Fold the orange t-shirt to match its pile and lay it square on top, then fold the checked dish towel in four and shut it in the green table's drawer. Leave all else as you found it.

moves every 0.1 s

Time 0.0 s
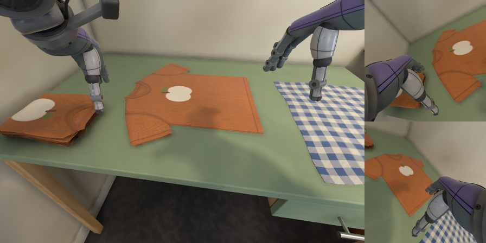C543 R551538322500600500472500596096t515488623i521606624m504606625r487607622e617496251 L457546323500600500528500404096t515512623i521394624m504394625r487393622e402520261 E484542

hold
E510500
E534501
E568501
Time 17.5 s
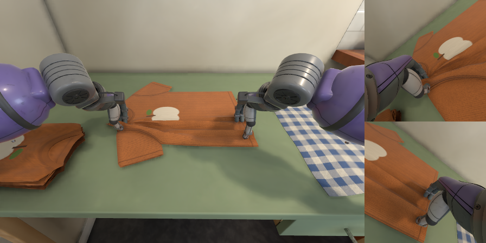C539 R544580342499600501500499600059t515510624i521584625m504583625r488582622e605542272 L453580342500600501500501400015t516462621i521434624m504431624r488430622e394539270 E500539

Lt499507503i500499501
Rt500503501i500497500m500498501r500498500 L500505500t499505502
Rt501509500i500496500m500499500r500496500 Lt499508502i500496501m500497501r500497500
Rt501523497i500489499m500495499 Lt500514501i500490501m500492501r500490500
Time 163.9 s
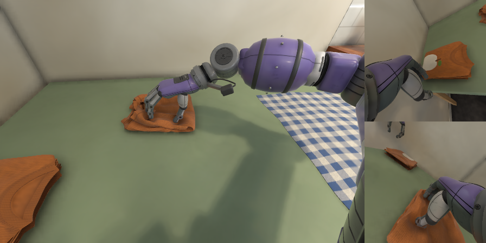C541 R485575343466594496407466489059t516508624i521582625m504582625r487583622e589533316 L409554246500600500558500419035t515478624i521428625m504428625r488427621e399530159 E457540

R498502499500500499500i500503500
R499502500t500491500i500504500m500504500r500504500
R499502500500500499500i500502500
R498502500t500491500i500503500m500503500r500503500
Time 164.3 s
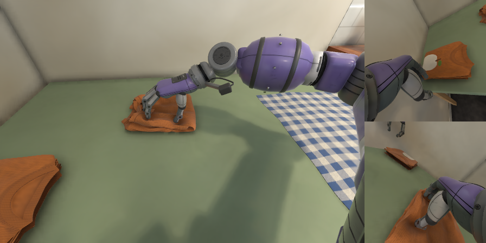C541 R485574342467594496406467489067t515504624i521586625m504586625r487587622e588533317 L409554246500600500558500419035t515478624i521428625m504428625r488427621e399530159 E457540

R498502500500500499500
R498502500500500498500t500491499i500503500m500503500r500503500
R498503500500500497500t500493499
R498503500500500497500t500492499i500504500m500504500r500504500
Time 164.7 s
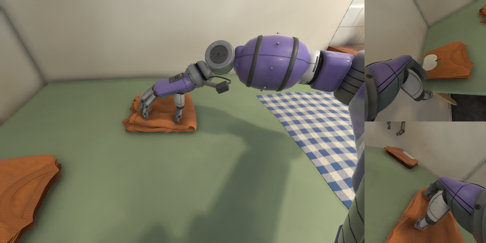C541 R484574342470595496405469489074t515500624i521589625m504589625r487589622e587534318 L409554246500600500558500419035t515478624i521428625m504428625r488427621e399530159 E457540

R498502500500500497500t500494499i500503500
R497502500501500497500t501493499i500504500m500504500r500503500
R497502500501500496500t501495499i500502500
R497502500500500496500t500494499i500503500m500503500r500503500
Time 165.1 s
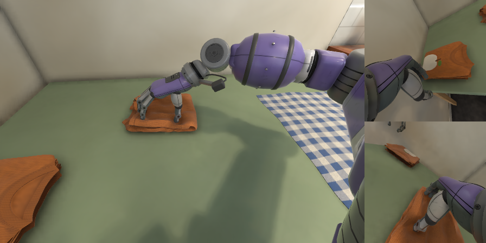C541 R483575342475597497404475488083t515495624i521593625m503594625r487593622e585534319 L409554246500600500558500419035t515478624i521428625m504428625r488427621e399530159 E457540

R497502500500501496500t500496499
R498502500500501496500t500495499i500503500m501503500r500504500
R497501500501500497500t500497499
R497501500501500497500t501496500i500503500m500503500r500504500
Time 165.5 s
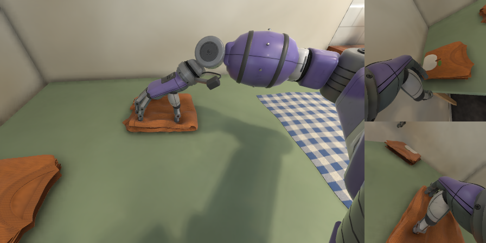C541 R482575342480598497403480489089t515492623i521596625m504596625r487597622e582534321 L409554246500600500558500419035t515478624i521428625m504428625r488427621e399530159 E457540

R497502500500500497500
R497502499500500497500i500503500m500504500r500503500
R497502500500500498500t500499500m500503500
R497501500500500498500t500498499i500503500m500504500r501503500
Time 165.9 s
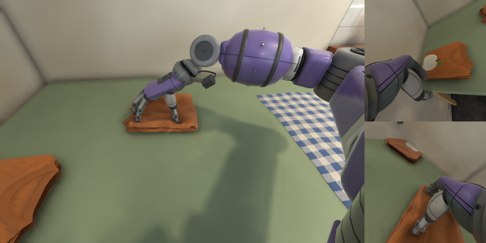C541 R481576342485599498402485489096t515489623i521600625m504601625r487601622e580535322 L409554246500600500558500419035t515478624i521428625m504428625r488427621e399530159 E457540

R497502500500500497500m500502500
R497502499501500497500t500498499i500503499m500503500r500503500
R497502499501500498500
R498502500500500498500t500498500i500503499m500503500r500503500
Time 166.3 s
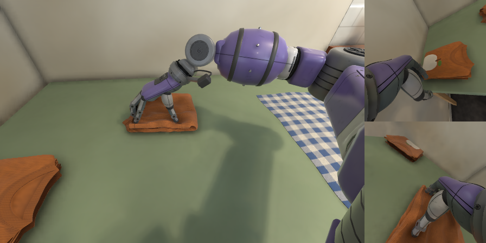C541 R480576342489599499401489489096t516487622i521602625m504604625r488604622e578535323 L409554246500600500558500419035t515478624i521428625m504428625r488427621e399530159 E457540

R497502500500500498500
R498502500500500498500
Rt499501500m500501500
R500501500
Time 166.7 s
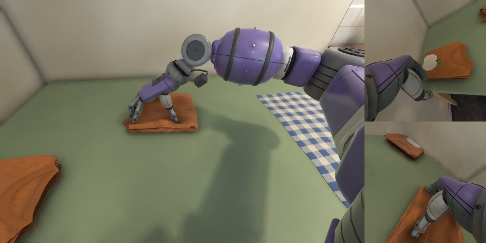C541 R479577342492600499401492489096t515485622i521605624m504606625r488607622e576535324 L409554246500600500558500419035t515478624i521428625m504428625r488427621e399530159 E457540

Rt499502501
Rt500503501
hold
Rt500503501
R500498500t500504501
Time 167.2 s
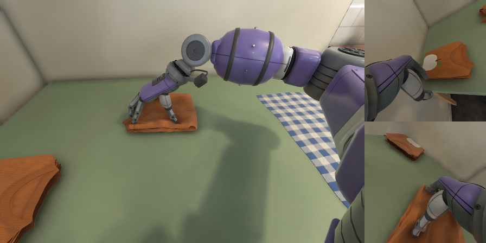C541 R479577342492600499401492489096t515487622i521605624m504606625r488607622e576535324 L409554246500600500558500419035t515478624i521428625m504428625r488427621e399530159 E457540

R500494500
R500488501t500504501i500499500m500499500r500499500
R500482501t500502500
R501479502t500503501i500499500r500496500
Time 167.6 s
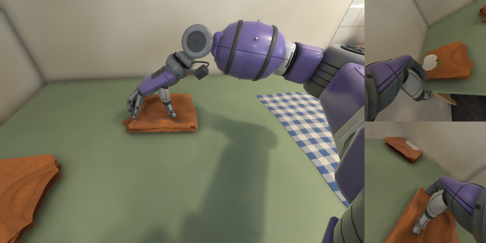C541 R479571342491600499401491489096t515490623i521601626m504606625r488605622e576534324 L409554246500600500558500419035t515478624i521428625m504428625r488427621e399530159 E457540

R502481502t500500501m500497500r500498500
R504483504t500501501i500502499m500499500r500496500
R507485505t500506502i500501500m500499500r500496500
R512486507t500502500i500503499m500498500r500499500
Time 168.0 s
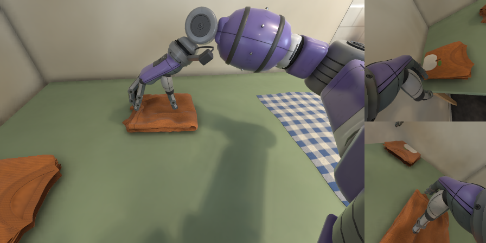C541 R481565344491600499401491489091t515495625i521599626m504604625r488600622e576533324 L409554246500600500558500419035t515478624i521428625m504428625r488427621e399530159 E457540

R515487509t500502500i500501499m500495500r500498500
R517488510t500501499i500500499m500495500r500496500
R520490511t500502500i500501499m500495500
R520491511t500504500i500498498m500495500r500496500
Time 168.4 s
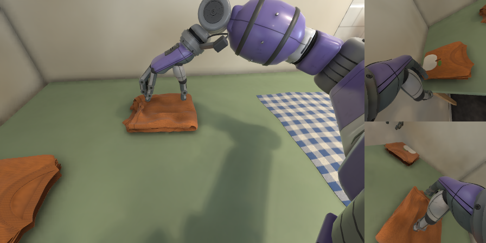C541 R489560348491600499401491489084t515497625i521595627m504598625r488597622e580531322 L409554246500600500558500419035t515478624i521428625m504428625r488427621e399530159 E457540

R521493511t500504500i500498498m500495500r500497500
R520495510t500509501i500502499m500498500r500499500
R518496508t500501500i500503499m500498500r500499500
R516498507t500502499i500497499m500495500r500496500
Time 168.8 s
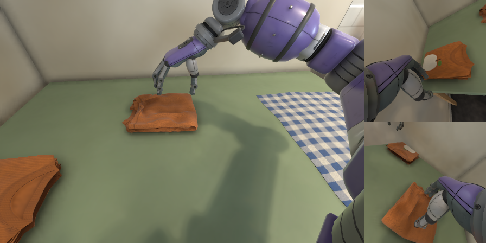C541 R497558352491600499401491489077t515503625i521596626m504594625r488594622e584531320 L409554246500600500558500419035t515478624i521428625m504428625r488427621e399530159 E457540

R514500506t500501499i500494499
R513502505t500503500i500495500m500495500r500496500
R513502504m500499500r500495500
R511503504t500511500i500493501m500497500r500494500
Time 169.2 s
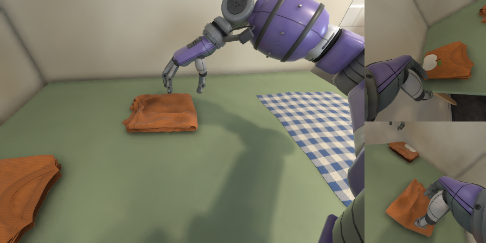C541 R501558354491600499401491489069t515505625i521590625m504588625r488589622e586530318 L409554246500600500558500419035t515478624i521428625m504428625r488427621e399530159 E457540

R510504503t500501500i500497500r500499500
R508505502t500503500i500496500m500495500r500497500
R506504502t500502500i500499500m500499500
R503503501t500514499i500494500m500497500
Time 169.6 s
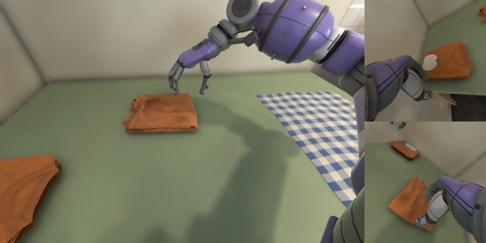C541 R505560355491600499401491489058t515511625i521584626m504585625r488584622e588530317 L409554246500600500558500419035t515478624i521428625m504428625r488427621e399530159 E457540

Rt500501500i500499500m500499500
Rt500509499i500493500m500495500
Rt500494500i500501500m500499500
hold
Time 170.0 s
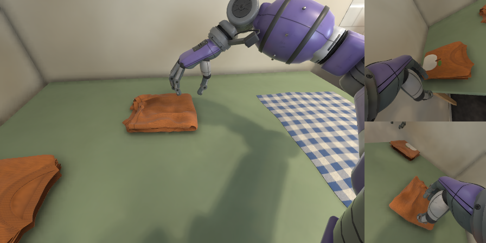C541 R505560355491600499401491489051t515516624i521581626m504582625r488584622e589530317 L409554246500600500558500419035t515478624i521428625m504428625r488427621e399530159 E457540

R501501501t500495500i500502500m499500500r499498500
R501503501m500499500
R502506501500501500500t500501500r500496500
R502509501t500509500i500496500m500498500
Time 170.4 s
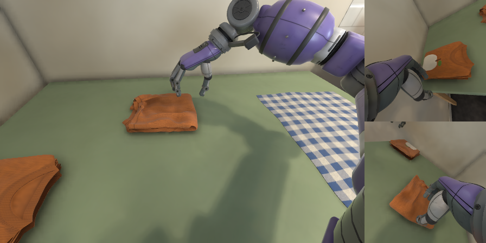C541 R506562355491600499401491490053t515513624i521582626m504581625r487581622e589531316 L409554246500600500558500419035t515478624i521428625m504428625r488427621e399530159 E457540

R502512502501502500500t500502500i500498500m500498500
R502514502t500501500m500499500r500497500
R502515501t500509498i500494499m500496499r500496500
R502517500500501500500t500501500i500497500m500498500r500498500
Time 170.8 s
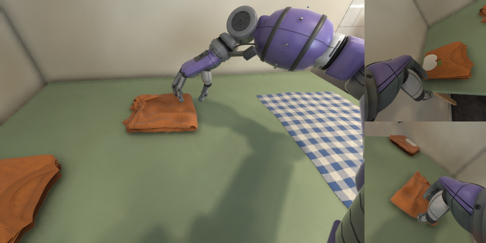C541 R506568356491600500401491491041t515521624i521576625m504578625r488577622e590531315 L409554246500600500558500419035t515478624i521428625m504428625r488427621e399530159 E457540

R501517500t500501500i500496500m500495500r500497500
R501517500t500504500i500497500m500498500
R500515500t500500501i500499500
R500512500t500503500i500497500m500499500
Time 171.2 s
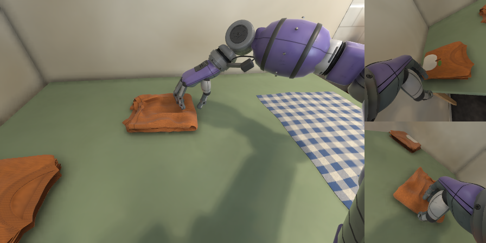C541 R507573356491600500401491492037t515522624i521574625m504575625r488575622e591531315 L409554246500600500558500419035t515478624i521428625m504428625r488427621e399530159 E457540

R500507500t500497500i500501500
Rt500498500i500501500
R500501500
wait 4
R500502500
